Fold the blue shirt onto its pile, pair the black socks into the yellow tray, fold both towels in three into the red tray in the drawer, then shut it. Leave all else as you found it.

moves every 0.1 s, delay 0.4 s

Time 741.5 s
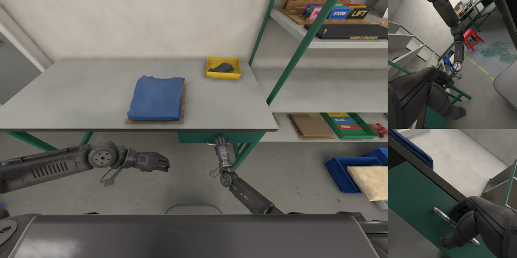C555 R533660340486546587492411546055t512505604i517573605m503573605r489575602l477574592e578623239 L466628291519598507402519501055t512494605i517427605m503426605r489427602l477425592e375565255 E500554

R500501507m500506501
Rm500507501r499507501
hold
hold
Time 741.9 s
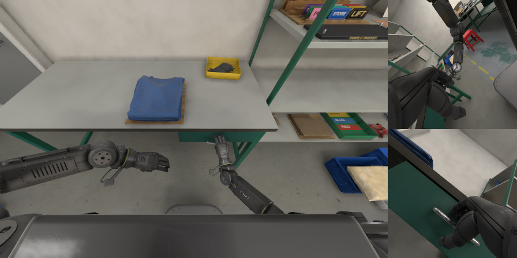C554 R533660342486546588492411545055t512505604i517573605m504572605r490573602l477574592e578623241 L466628291519598507402519501055t512494605i517427605m503426605r489427602l477425592e375565255 E500554

R500501501t500495500i500505500m499513500r499513500l500505498 Lt500506500i500494500m500494500r500494500l500495498
R500501494t500490500i500510500m499520499r499516499l500507497 Lt500512500i500488500m500489500r500488500l500493497
R501501484m499521499r499518498 Lt500516499i500485499m500485500r500485500l500489495
R501499474m500518498r499519497l500506498
R501499467m500510498r500505499l499506498 Lr500494500l499492496
R501499464m500494501r501495501e508496473
R502499465499499500500m500490502r501491502e509495473
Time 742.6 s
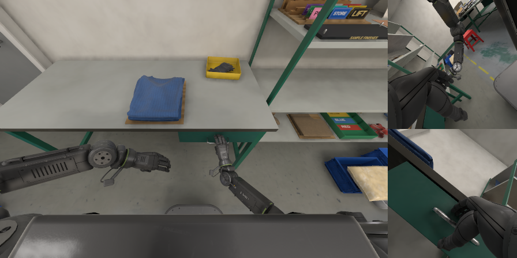C555 R533660340486546588492411546069t512499605i517580605m503581605r489581602l477577591e578623239 L466628291519598507402519501071t512502605i517418606m503419605r489418602l477421590e375565255 E500554

R504499467498498500500m500490501r501493501e511493474
R506497468496498500500m500494500
R508495469496497499500
R511493469495497499500
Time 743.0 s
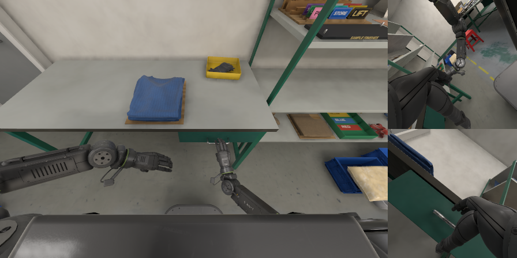C555 R533660329485547587492412546079t512495604i517583605m503591604r489589601l477582589e581622232 L466628291519598507402519501080t512511603i517411604m503411605r489410602l476412586e375565254 E500554

R514491470495497499500
R516488470495497499500
R518486471495497499500
R520485472495497499500
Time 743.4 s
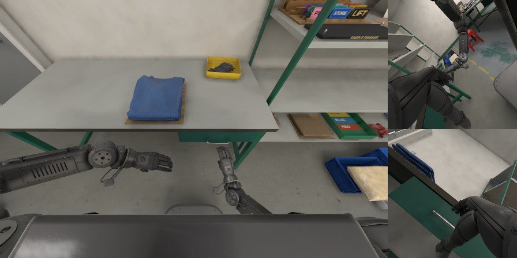C555 R534659320484550585490414550075t513495604i517583605m503583605r490584602l477582589e586619223 L466628291519598507402519501080t512511603i517411604m503411605r489410602l476412586e375565254 E500554

R521485473495497499500
R519486478496498499500
R516489483497498499500
R510493490498499499500
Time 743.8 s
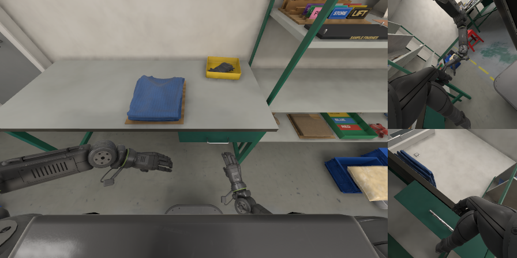C555 R540656309481557580487418555075t513495604i517583605m503583605r490584602l477582589e594612215 L466628291519598507402519501080t512511603i517411604m503411605r489410602l476412586e375565255 E500554

R505496495
hold
hold
hold
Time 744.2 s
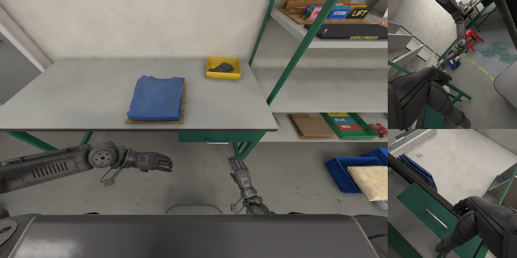C555 R546652302480561577485420559075t513495604i517583605m503583605r490584602l477582589e603604210 L466628291519598507402519501080t512511603i517411604m503411605r489410602l476412586e375565255 E500554

hold
hold
hold
L501500500
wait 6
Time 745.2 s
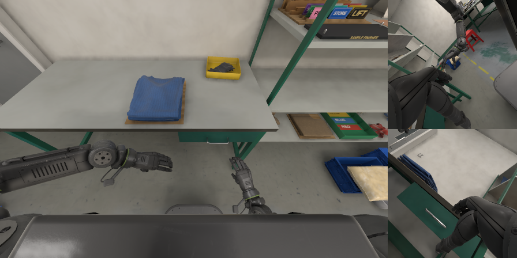C555 R547651301480561576484421559075t513495604i517583605m503583605r490584602l477582589e604602210 L466628291519598507402519501080t512511603i517411604m503411605r489410602l476412586e375565255 E500554

hold
hold
hold
hold
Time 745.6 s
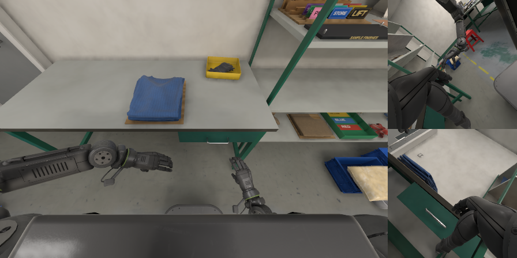C555 R547651301480561576484421559075t513495604i517583605m503583605r490584602l477582589e604602210 L466628291519598507402519501080t512511603i517411604m503411605r489410602l476412586e375565255 E500554

hold
hold
hold
hold
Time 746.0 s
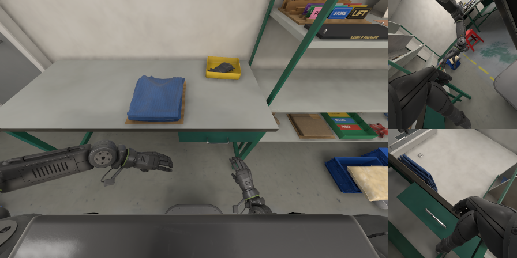C555 R547651301480561576484421559075t513495604i517583605m503583605r490584602l477582589e604602210 L466628291519598507402519501080t512511603i517411604m503411605r489410602l476412586e375565255 E500554

done
